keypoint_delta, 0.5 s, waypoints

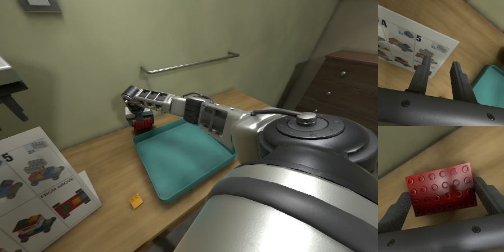R -248 443 551, -10 94 33, 96 0 28, 94. L -377 166 216, -34 92 21, 53 0 85, 30. Base. Head -50 40. Camera 1244, 0 64 76, 100 0 0

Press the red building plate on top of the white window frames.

R631390462536500544525500463 L500500500 B500500500
